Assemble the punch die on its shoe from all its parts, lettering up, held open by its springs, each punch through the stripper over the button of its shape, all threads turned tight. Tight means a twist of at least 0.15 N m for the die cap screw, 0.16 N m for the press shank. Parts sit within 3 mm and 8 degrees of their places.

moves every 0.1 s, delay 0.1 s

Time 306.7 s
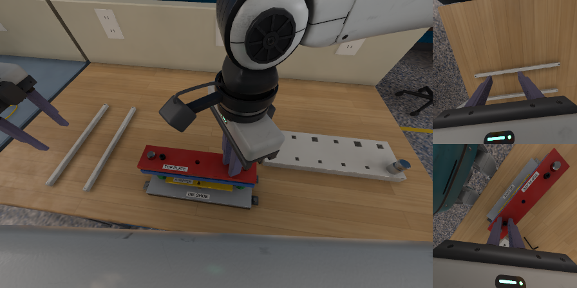C556 R511578288500600500452500588018e586503293 L391590317500600500513500599073e368524245

R500500500500484500500
R500500500500495500500
hold
hold
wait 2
R500500501500522500500e499491497
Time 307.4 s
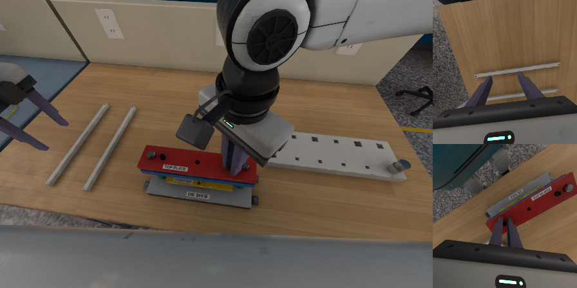C556 R511578288500600500432500574012e586506294 L391590317500600500513500599073e368524245

R499500502500544500500
R500500503500551500500
R500500503500551500500
R501500503500551500500e498485494
R501500503500552500500
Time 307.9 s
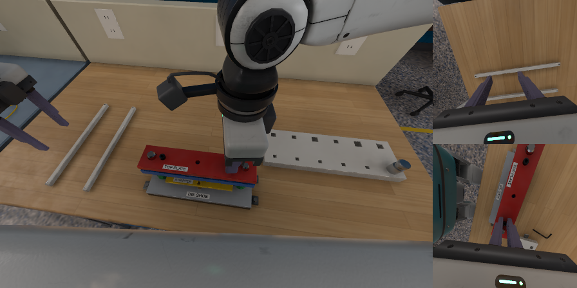C556 R511578289499600500516500599011e586499292 L391590317500600500513500599073e368524245

R502500503499552500500
R502500503499548500500
R502500502500530499500e498490496
R501500501500511499500
hold
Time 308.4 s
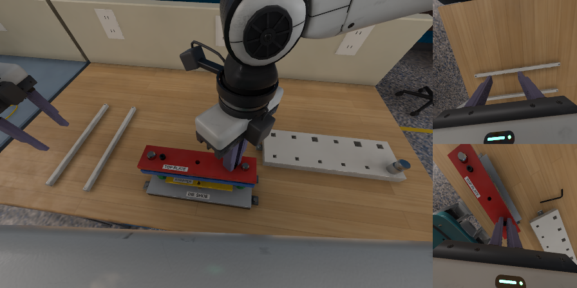C556 R512578290500600500573500568011e585494290 L391590317500600500513500599073e368524245

R501500500
R501500500501500500510
R501500500500500500507
R501500500500500500500
hold
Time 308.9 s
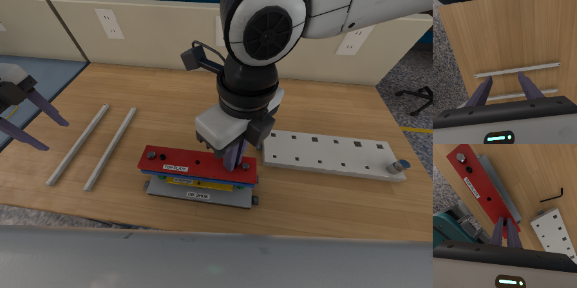C556 R512578290500600500574500568020e585494290 L391590317500600500513500599073e368524245

R500500500500497500500
R499500499500481500500
R498500498500464500500
R498500498500456500500e500510505
R499500498500455500500
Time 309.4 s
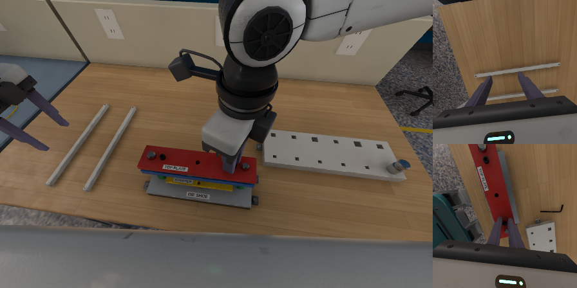C556 R511578289499600500536500593018e586498291 L391590317500600500513500599073e368524245

R499500497500455500500
R500500497500457500482
R500500499500471500500e500505502
R500500499500487500500
R500500500500495500500
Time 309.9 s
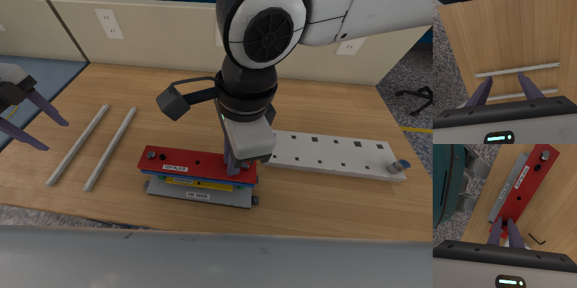C556 R511578288500600499475500597011e586502293 L391590317500600500513500599073e368524245

R500500500
hold
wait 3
R500500501500518500500
R500500502500535500500
R500500502500542500500e499488495
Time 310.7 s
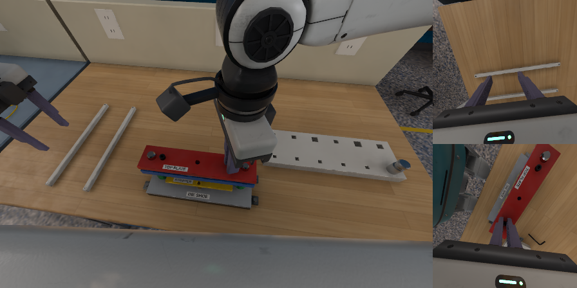C556 R511578289499600500491500600011e586501293 L391590317500600500513500599073e368524245

R501500503500542500500
R501500503500542500500
R502500503500543500500
R502500502500543500500e498487494
R502500502500539499500
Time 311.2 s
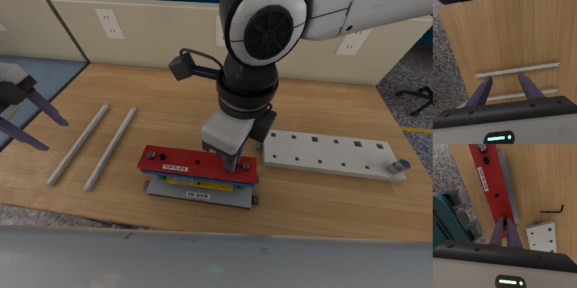C556 R512578290499600500565501576012e586495290 L391590317500600500513500599073e368524245

R502500502501524499500
R501500501501509500500
hold
hold
R501500501500500500510
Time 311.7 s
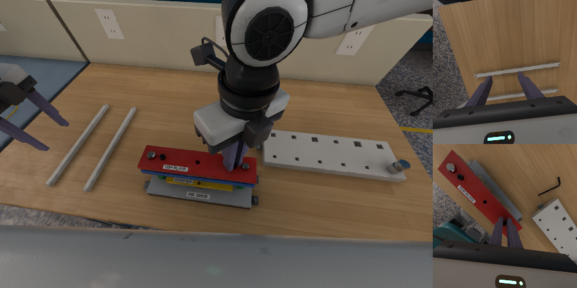C556 R512578290499600500584500554012e586493289 L391590317500600500513500599073e368524245

hold
hold
hold
hold
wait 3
R500493500
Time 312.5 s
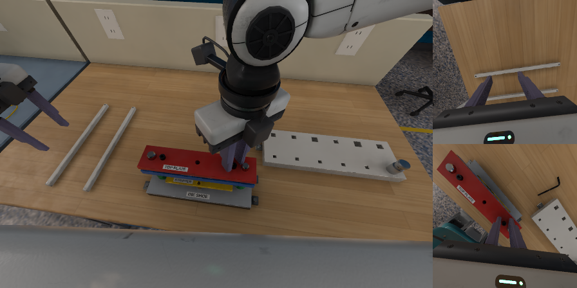C556 R512578290499600500584500554022e586493289 L391590317500600500513500599073e368524245

R502485500500498500522
R512483501500494500500
R524486501500488500500
R540494503500480500500e539509485
R553501504500474499500e551516479
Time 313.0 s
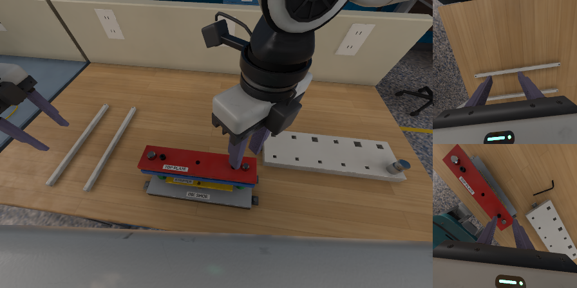C556 R523571291499600501573500569044e598494284 L391590317500600500513500599073e368524245

R560504504500472499500e555522473
R562504504500470499500e554526467
R562504504500469499500e550527461
R562505504500470499500e544527457
R562506504500470499500e537526455
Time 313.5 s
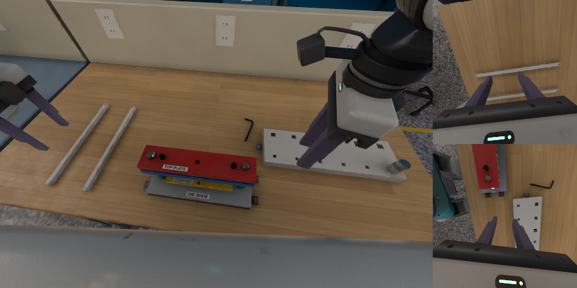C556 R553573293499600500530500595044e622505269 L391590317500600500513500599073e368524245

R563508504500470499500
R562510505500470499500
R562512505500470498500
R562513505500470498500
R561514504500470499500
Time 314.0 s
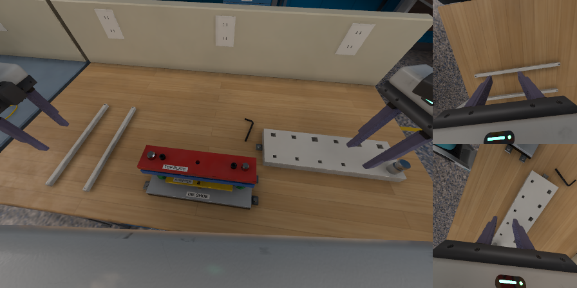C556 R590579296499600499468500595044e639523240 L391590317500600500513500599073e368524245

R561514505500470499500
R561514505501471499500
R557515505501473499500
R549516504501477499500
R532523504500485498500
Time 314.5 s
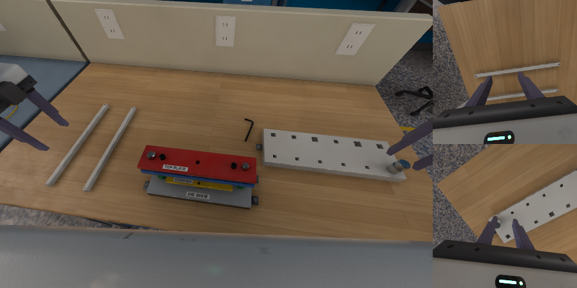C556 R621588298498600499425499566044e641529226 L391590317500600500513500599073e368524245

R515529502500492498500
R505526502
R502519501
R500510501
R500503500
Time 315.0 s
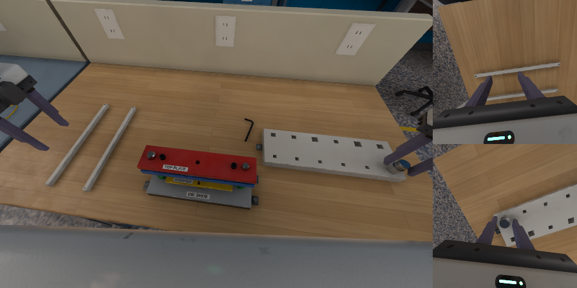C556 R625599299500600499420501561044e641530226 L391590317500600500513500599073e368524245

R500500500
hold
R500500500500500500460
R500500500500500500460
R500499499500500500460
R500499499500500500468
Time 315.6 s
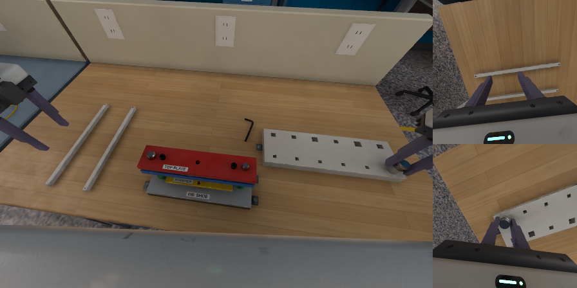C556 R625599298500600499420501561027e641530226 L391590317500600500513500599073e368524245

hold
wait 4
R500495500
R499490500
R495483500500498500500
R489477500500495500500
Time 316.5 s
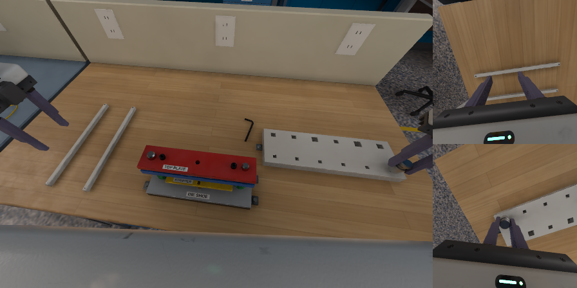C556 R625596298500600499420501560027e641530226 L391590317500600500513500599073e368524245

R473477499500489500500
R457480498500482500500
R447482498500477500500
R443482497499475501500e496487525
R441482497499475501500e495481530
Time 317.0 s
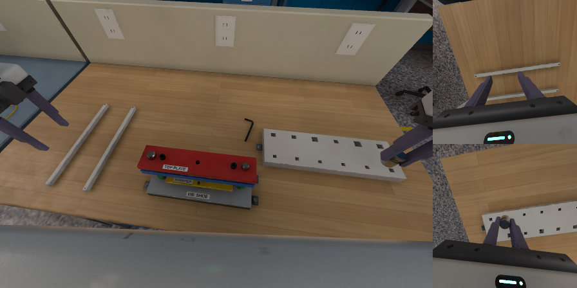C556 R607586298501600500407501538027e641528231 L391590317500600500513500599073e368524245

R441482498500474501500
R441484497500474501500
R440485497499474501500
R440485497499474501500
R439485498500475501500e471475546
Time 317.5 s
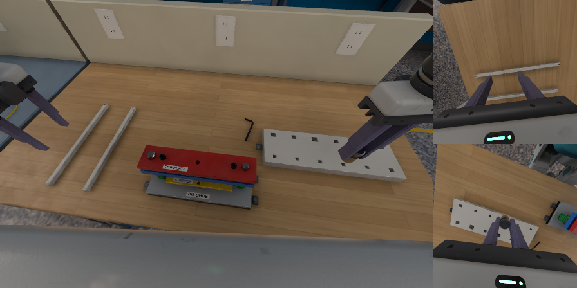C556 R572576296501600499401501484027e632514257 L391590317500600500513500599073e368524245

R439485498500475501500e466475545
R439486498500474501500e460478544
R439487498500474501500e455480541
R439487498500474501500e451481537
R439488498500474501500e448486534
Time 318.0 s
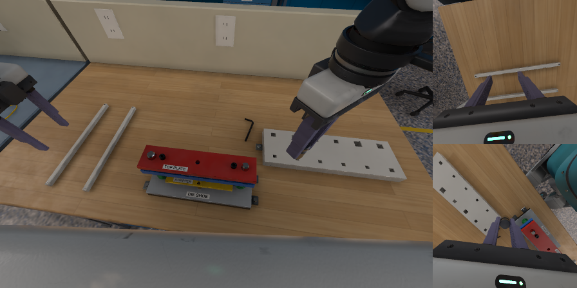C556 R539568294502600500421502439027e608502281 L391590317500600500513500599073e368524245

R438491498500474501500e445490530
R438494498499474501500e443494526
R439496498500474501500e442498521
R443498498500475501500e446500515
R450501498500479501500e453502510
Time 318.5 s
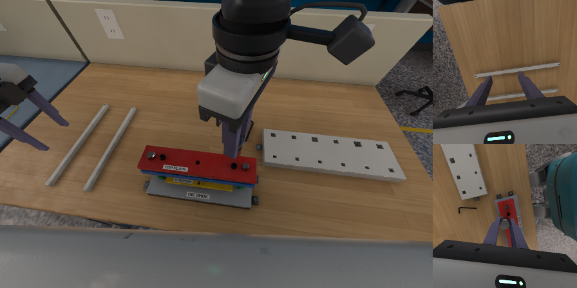C556 R506565292502600500460501408027e576499294 L391590317500600500513500599073e368524245

R466509500500486502500e469505506
R483516501500493502500e486509505
R494515501500498501500
R498511501
hold
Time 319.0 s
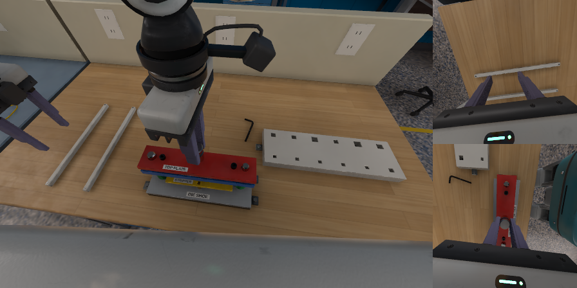C556 R493570291501600500478500403027e567502296 L391590317500600500513500599073e368524245

hold
hold
R500501500
R500504501
R500505501
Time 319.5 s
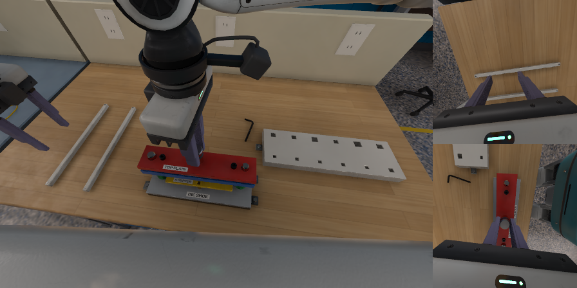C556 R493573292501600500477500403027e567503297 L391590317500600500513500599073e368524245

R500505500
hold
R500501501
hold
hold
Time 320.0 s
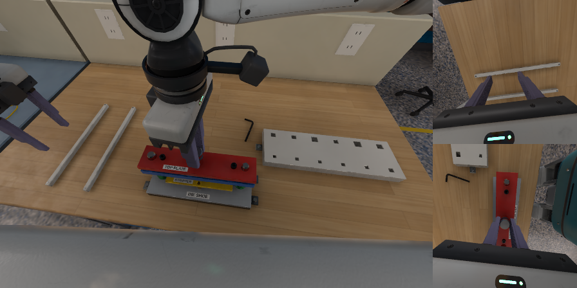C556 R493574292501600500477500403027e567504297 L391590317500600500513500599073e368524245

R501500500500524500505e500493497
R501499500500549500500
R501499500500557500500e500485494
R501499499500557500500
R501499499500557500500e499483492
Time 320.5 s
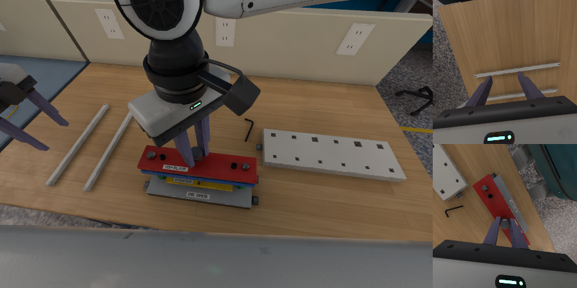C556 R493574292500600500414500448027e567498295 L391590317500600500513500599073e368524245

R501499499500558500500
R501499499500558500500e498482491
R501499499500557500500
R501499498500557500500e497481489
R501499498500558500500
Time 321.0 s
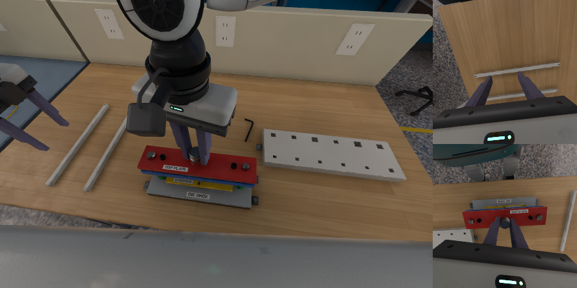C556 R493574291500600499415500553027e566489290 L391590317500600500513500599073e368524245

R501499498500558500500e495480486
R501499499500557500500e493478484
R501499499500557500500
R501499499500558500500e491480483
R501499499500558500500
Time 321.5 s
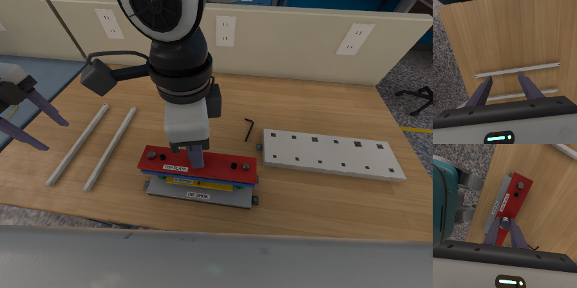C556 R493574291499600500509500600027e563478282 L391590317500600500513500599073e368524245

R501499499500558500500e487480480
R501499499500558500500
R501499499500558500500e492490489
R501499499500557500500e497497496
R501499499500557500500e499500499
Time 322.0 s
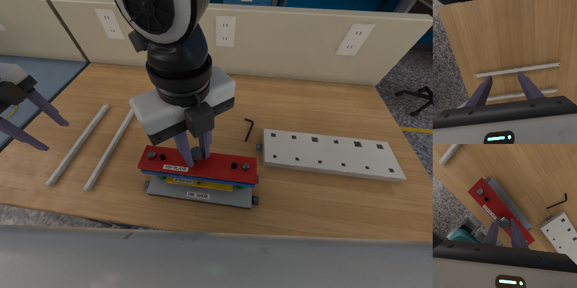C556 R493574291499600501593500537027e558471275 L391590317500600500513500599073e368524245

R501499499500558500500e500500500
R501499499500558500500e499499499
R501499499500557500500e500500500
R502500499500554500510e501501501
R502500499500536500508
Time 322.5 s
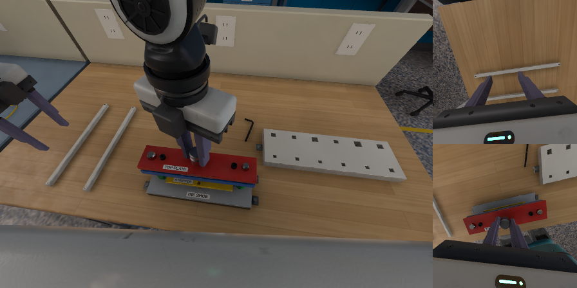C556 R493574291500600501576500435027e558472275 L391590317500600500513500599073e368524245

hold
R502500499500481500500
R501499499500455500500
R500500500500444500500e513518519
R499500501500442500500
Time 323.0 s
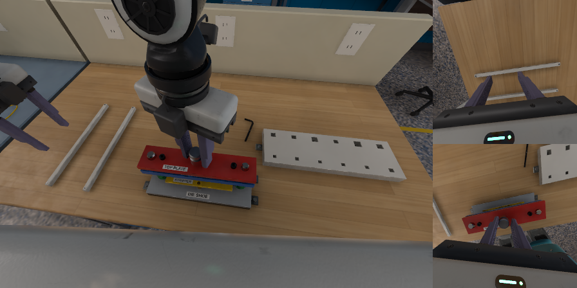C556 R493574291500600501596500473035e561477280 L391590317500600500513500599073e368524245

R500500500500442500500e510519517
R500500500500443500500
R500501500500443500500e506519513
R500501500500443500500
R500500500500442500500e504519512
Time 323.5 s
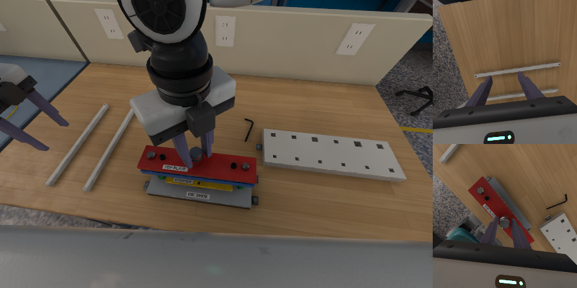C556 R493574291499600500567501574035e567487289 L391590317500600500513500599073e368524245

R500500500500442500500
R500500500500443500500e502517509
R500500500501443500500
R500500500501443500500e501516508
R500500500500443500500
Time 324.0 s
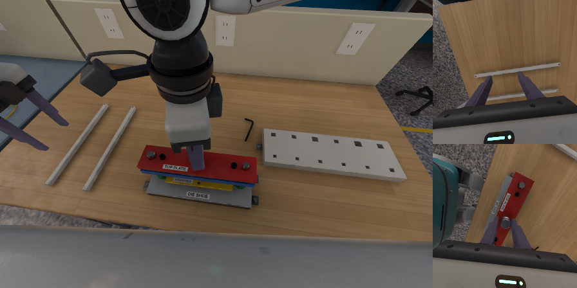C556 R493574291499600500465500593035e568497294 L391590317500600500513500599073e368524245

R500500500500442500500e500514506
R500500500500442500500
R500500500500443500500e499513505
R499500500500443500500
R499500500500442500500
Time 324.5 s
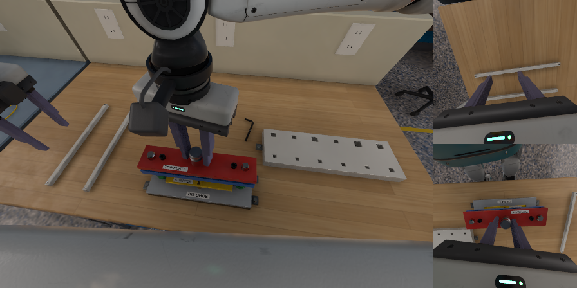C556 R493574291500600499401500511035e568506298 L391590317500600500513500599073e368524245

R500501500501442500500e499510503
R500501500501443500500
R500500500500443500500
R500500500499442500500e499511503
R500500500500446500487
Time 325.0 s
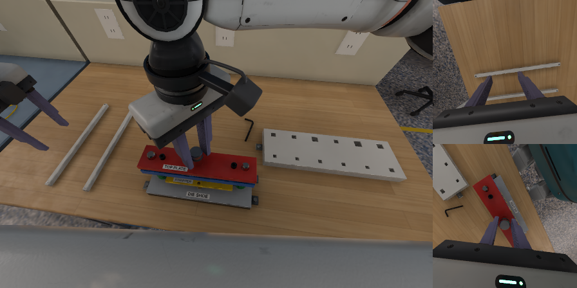C556 R493574291501600500437500423035e567511299 L391590317500600500513500599073e368524245

R500500500500464500500
R500500500500483500500
hold
hold
hold
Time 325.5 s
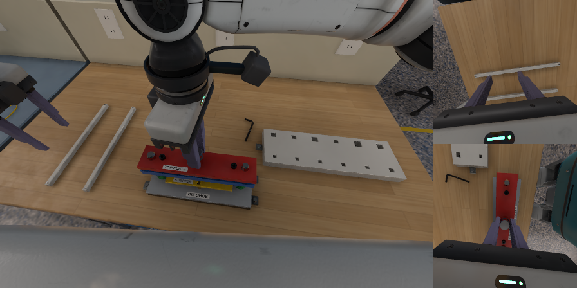C556 R493574291501600500478500403027e567514300 L391590317500600500513500599073e368524245

hold
R500500499500524500500
R500500499500549500500e502488497
R500500500500557500500
R500500500500557500500
R500500500500558500500e502488497
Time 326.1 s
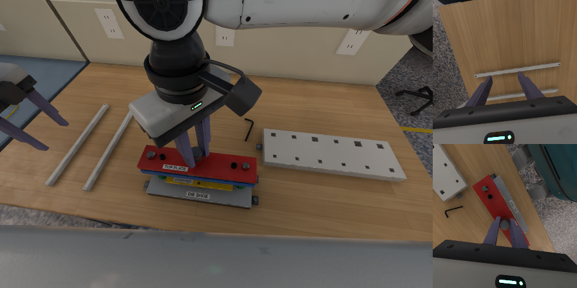C556 R493574291500600499421500439027e567510299 L391590317500600500513500599073e368524245

R501500500500558500500
R501500500500558500500
R501500501500558500500e501486495
R502500501500557500500
R502500500500557499500e501485494
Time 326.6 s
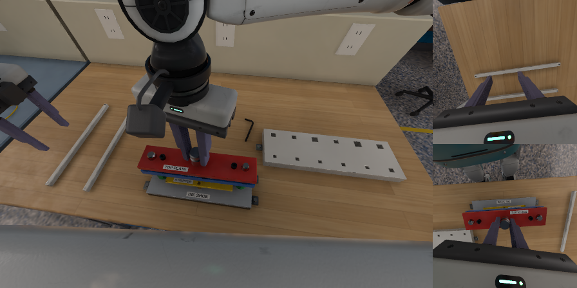C556 R493574291499600499410500544027e568504297 L391590317500600500513500599073e368524245

R502500500500558499500
R502500500500558499500e499484493
R503500500500557499500
R503500499500558499500e498482491
R503500499500558499500
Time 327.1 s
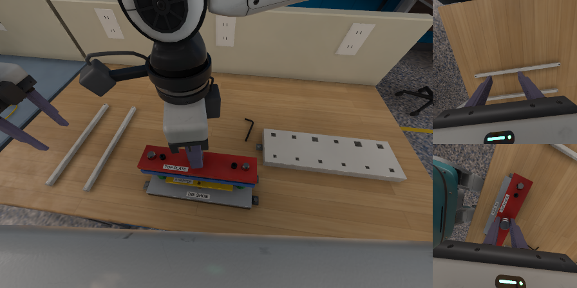C556 R493574291499600500509500600027e568494292 L391590317500600500513500599073e368524245

R503500499500557499500e497481490
R503500499499557500500
R503500498499558500500e495480487
R503500498499558499500
R502500498499557499500
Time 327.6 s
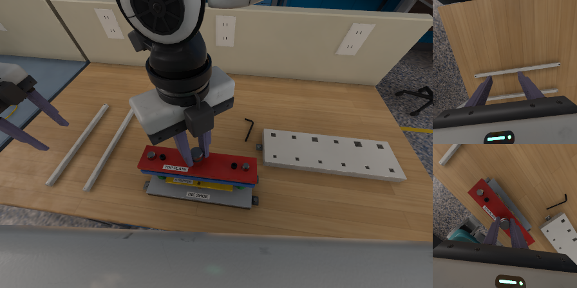C556 R493574292499600501588500547027e566485288 L391590317500600500513500599073e368524245

R502500497499557500500e491480484
R502500497499558500500
R501500497499558500500
R501500497499554500510e487483482
R501500498499536500508
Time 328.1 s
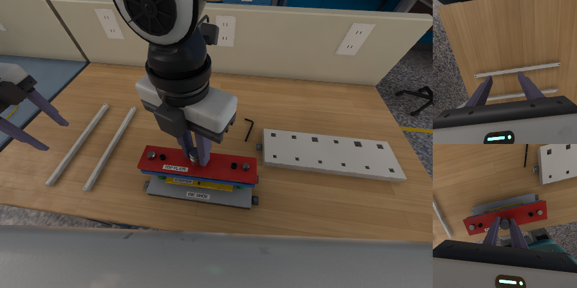C556 R493574292500600501576500435027e559473277 L391590317500600500513500599073e368524245

R500500498500512500500
R500500499500480500500
R500500500500455500500
R501500500500445500500e512518518
R500500500500442500500
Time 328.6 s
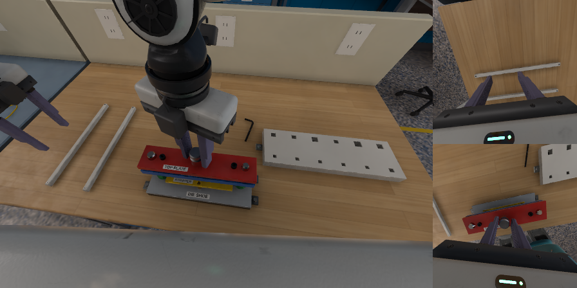C556 R493574291500600501593500463035e561476280 L391590317500600500513500599073e368524245

R500500500500442500500e509519516
R500500500500443499500
R500500500500443499500e506518513
R500500500500442500500
R500500500500442500500e506518511
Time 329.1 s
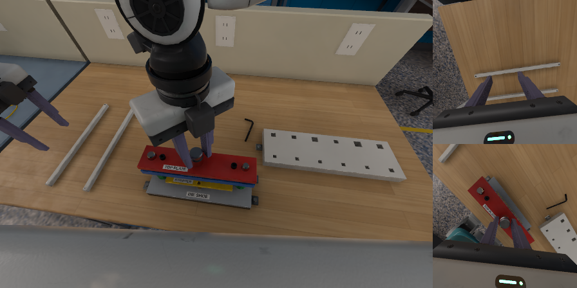C556 R493574291499600500567500574035e566489290 L391590317500600500513500599073e368524245

R500500500500443500500
R500500500500443500500e503516509
R500501500500443500500
R500500500500443500500e501515507
R500500500500442500500
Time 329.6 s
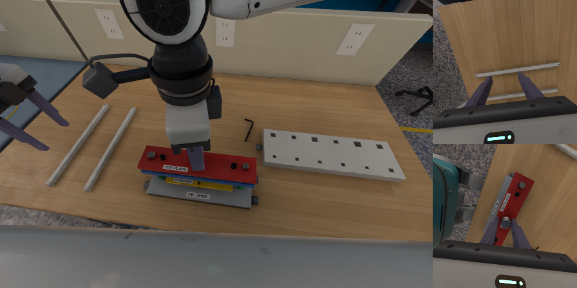C556 R493574291499600499465500594035e568498295 L391590317500600500513500599073e368524245

R500500500500442500500e500514506
R500500500501443500500
R500500500501443500500
R500500500500442500500e499513504
R499500500500442500500
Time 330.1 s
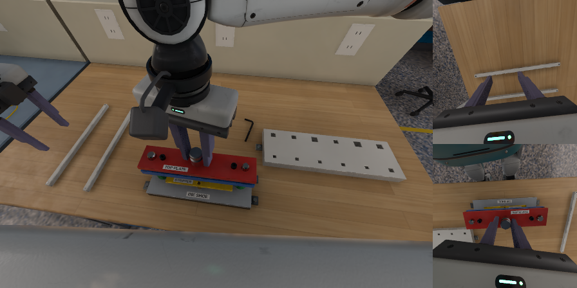C556 R493574291500600500402500521035e568505297 L391590317500600500513500599073e368524245

R499500500500443500500e499510503
R500500500500443500500
R500501500500442500500
R500501500500442500500e499511503
R500500500500446500487
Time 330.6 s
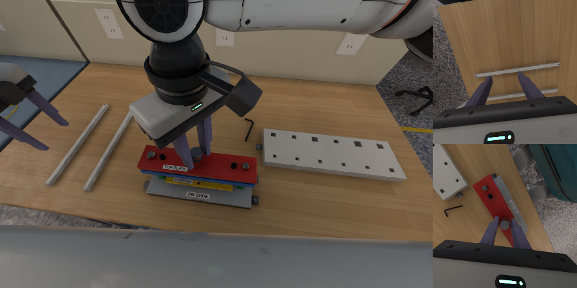C556 R493574291500600500446500416035e567512299 L391590317500600500513500599073e368524245

R500500500500464500500
R501500500500484500500
R500500500500495500500
R500500500
hold
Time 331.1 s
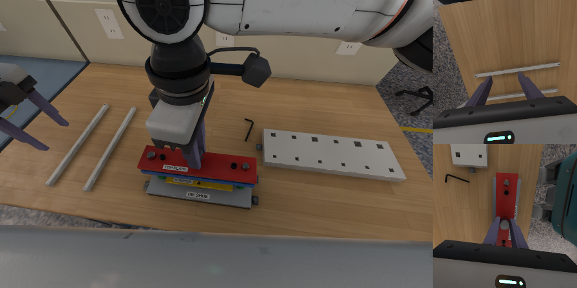C556 R493574291500600500478500403027e567515300 L391590317500600500513500599073e368524245

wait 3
R500500500500524500500e500492498
R500500500500549500500
R500500500500557500500
R500500500500557500500e501489497
R500500500500558500500
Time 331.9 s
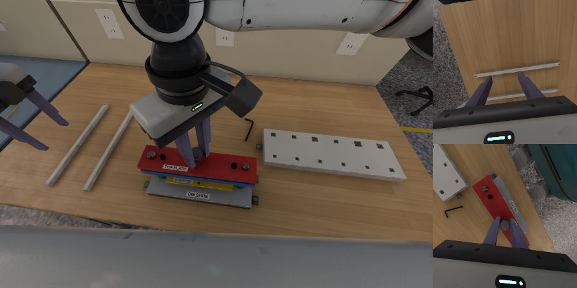C556 R493574291500600500414500448027e568510299 L391590317500600500513500599073e368524245

R500500501500558500500
R501500501500558500500e501487496
R501500501500558500500
R501500501500557500500e501485495
R502500501500557500500
